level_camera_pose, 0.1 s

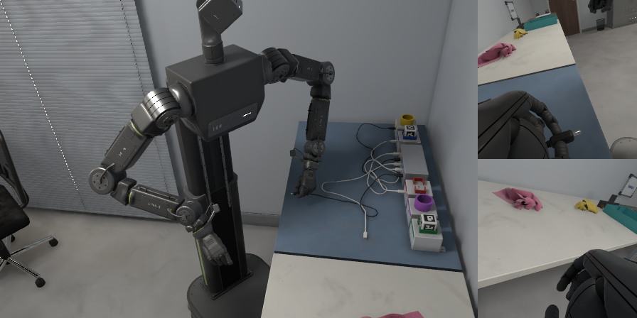R -129 1047 921, 31 94 15, 43 0 -90, 10, tips 14 23 91, 14 56 92, 5 37 62, -8 34 55, -18 33 50. L 134 1111 1283, -44 90 -4, -9 0 100, 2, tips 15 -28 90, 16 -47 92, 6 -37 53, -8 -35 48, -18 -35 43. Base. Camera 1152, -5 58 81, 100 9 0
R468762480531594515543500410010t500500500i500500500m500500500r500500500l500500500 L534778571456590496491500600002t500500500i500500500m500500500r500500500l500500500 B500500500

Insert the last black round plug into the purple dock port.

Rt500500501r500500499 L536773570458590486469500595000t501490494i501510493r499499499l501501501
